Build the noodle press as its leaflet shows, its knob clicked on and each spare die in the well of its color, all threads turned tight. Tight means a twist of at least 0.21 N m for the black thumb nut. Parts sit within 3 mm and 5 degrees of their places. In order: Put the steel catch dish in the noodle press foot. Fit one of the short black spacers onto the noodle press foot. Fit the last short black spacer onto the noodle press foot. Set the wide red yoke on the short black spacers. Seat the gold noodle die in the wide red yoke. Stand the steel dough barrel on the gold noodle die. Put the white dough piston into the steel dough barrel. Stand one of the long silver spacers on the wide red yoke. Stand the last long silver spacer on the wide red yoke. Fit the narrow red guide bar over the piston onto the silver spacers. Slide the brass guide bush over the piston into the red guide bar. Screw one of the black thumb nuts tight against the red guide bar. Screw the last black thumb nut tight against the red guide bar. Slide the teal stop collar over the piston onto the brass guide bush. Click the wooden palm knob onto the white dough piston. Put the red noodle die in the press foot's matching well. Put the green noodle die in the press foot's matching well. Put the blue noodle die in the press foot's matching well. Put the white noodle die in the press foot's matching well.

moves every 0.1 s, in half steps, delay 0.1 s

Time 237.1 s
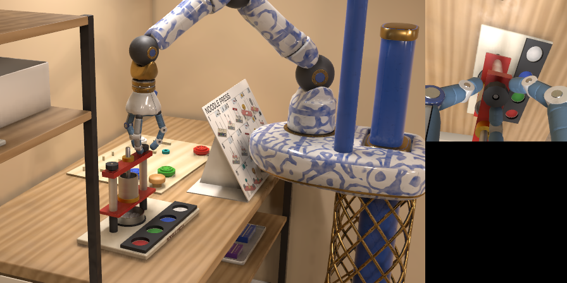C519 R457632639498600501582503442037t500473646i523513646m477513647e516536684

R500500500501394499500m501500500
R500500500500394500500t500505500i495497500m506497500
R501498501501398501500t500511500i490494500m510495500
R501498501501424501500t500511500m505497500
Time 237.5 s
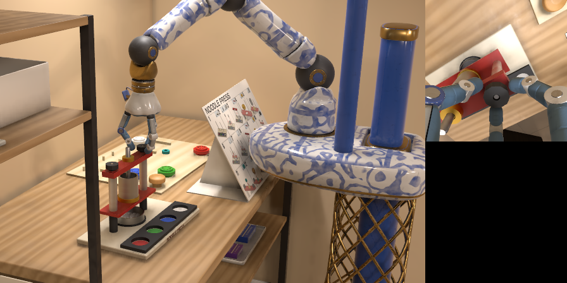C519 R457632639498600501598502519035t500474646i522513646m478513647e513538689

R500500500500466500500t500502500i500500499m501499500
Rt500503497i495496496m507496496
R501502499500500500500t500507495i490493493m513493493
Rt500510495i487491493m515492492
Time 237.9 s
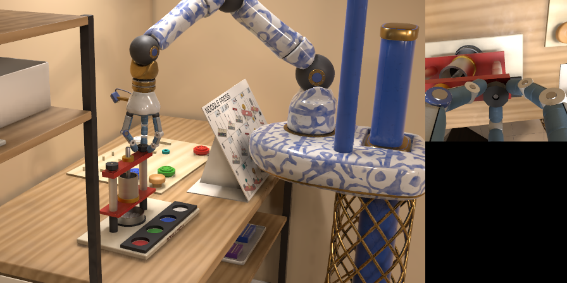C519 R457632639497600500586502551028t500478647i519512647m481511647e512539692

R500498500500528500500t500507497i491494496m511495495
R500498500499570499500
R500498500497598500500i490495496
R500498500499604501500i489495495m510493495
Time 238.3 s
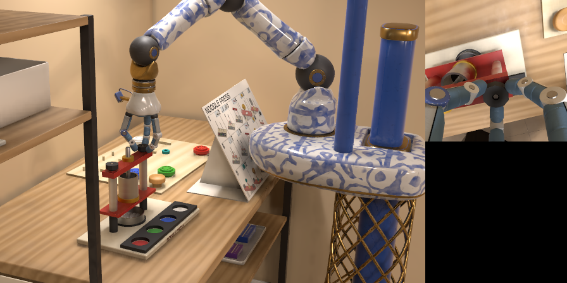C519 R457632639498600501596502528026t500479646i519510646m483511646e513538690

R500498500499604501500t500508497i487494495m511492495
R500498500499606501500t500509497i486494494m512491494
R500498500497606500500t500510496i485493493m513491493
R500498500497606500500
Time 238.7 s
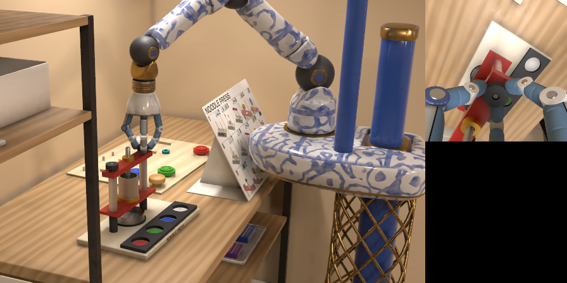C519 R457632639497600501587503451026t500479646i519510646m483511647e516536685

R500498500499604501500
R501498501499604501500
R500498503497604500500
R500498503497606500500
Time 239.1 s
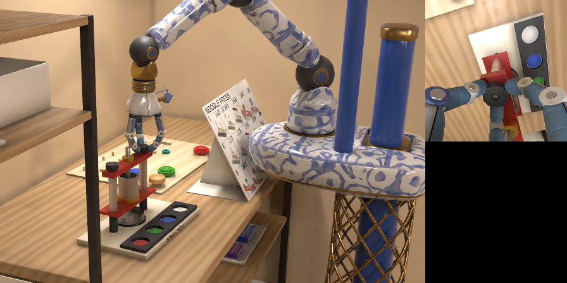C519 R457632639497600501525501403025t500479646i518510646m483511647e519534680

R501498501497606500500
R500498500499604501500
R501498501499604501500
R501498501497604500500
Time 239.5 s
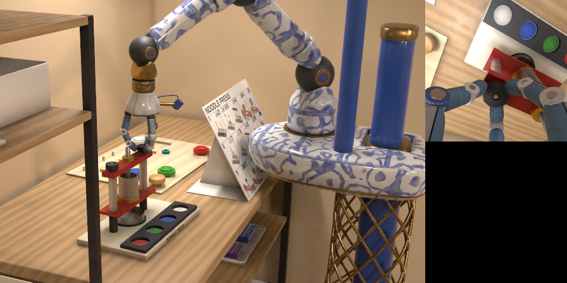C519 R457632639498600500447499415025t500479646i518510646m483511647e521533675

R501498501497604500500
R501498501499604501500
R501498501499604501500
R501498501499606501500i486494494m513490493
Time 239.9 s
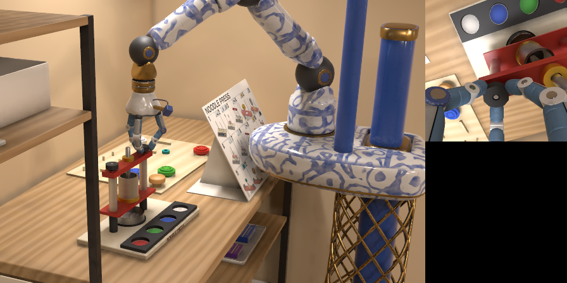C519 R457632639498600500402498478025t500479646i518510646m483511647e524532670

R501498501499606501500e515502470
R501498501497604500500
R500498500497604500500
R500498500499604501500
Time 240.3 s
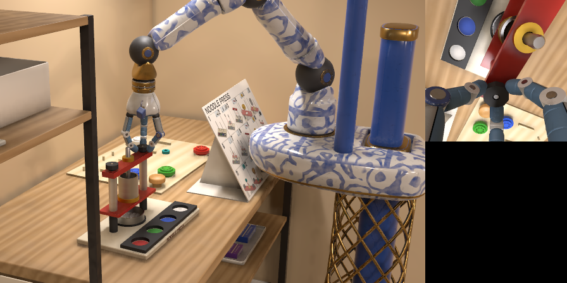C519 R457632639498600500417498556025t500479646i519511646m483511647e526533665

R501498501499604501500
R501498501499604501500
R500498500499604501500
R500498500499606501500
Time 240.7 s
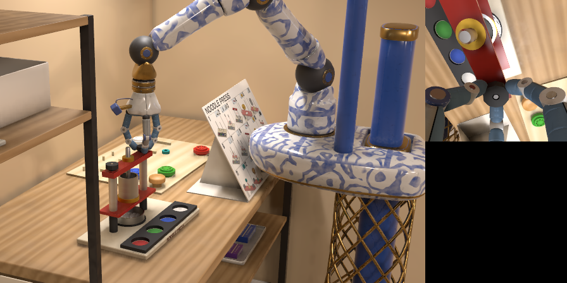C519 R457632639497600500482499598025t500479646i518511646m483510647e529534659

R500498500499606501500
R500498500499604501500t500509496m512491493
R500498500499604501500t500504498i493497497m506495497
R500498500499604501500t500499500i501500500m501500500
